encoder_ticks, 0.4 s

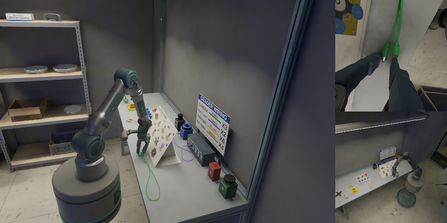R joints -55 41 120 19 26 -73, 245 370 19, -18 -1 -98, -92 -34 18, 26. Torso joints 281. Base. Camera 391 -910 957, 4 90 -43, 100 -3 3
1422,2515,3419,2263,2347,1221,26,281,0,0,2048

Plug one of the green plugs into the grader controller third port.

1421,2515,3419,2262,2348,1223,26,281,0,0,2048
